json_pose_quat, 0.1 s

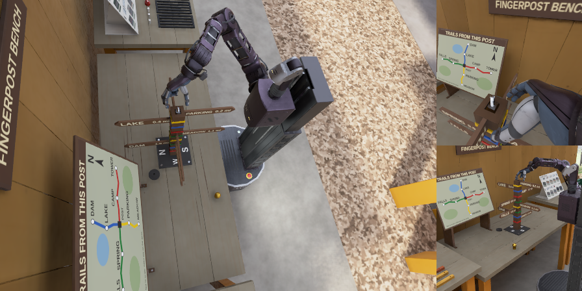R 504 47 466, -2 55 -84, 100 2 -1, 64, tips 13 0 105, 20 78 106, 5 77 106, -9 34 54, -18 33 49. Base. Camera 605 530 1303, -25 -32 -91, -96 18 20
{"arm": {"position": [0.504, 0.047, 0.466], "rotation": [0.207, -0.673, -0.682, -0.196], "gripper": 0.064, "thumb": [0.013, 0.000, 0.105], "index": [0.020, 0.078, 0.106], "middle": [0.005, 0.077, 0.106], "ring": [-0.009, 0.034, 0.054], "little": [-0.018, 0.033, 0.049]}, "base": [0.000, 0.000, 0.000]}

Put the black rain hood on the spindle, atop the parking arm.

{"arm": {"position": [0.503, 0.025, 0.488], "rotation": [0.183, -0.674, -0.689, -0.194], "thumb": [0.013, 0.001, 0.105], "index": [0.020, 0.077, 0.106], "ring": [-0.009, 0.034, 0.055]}}
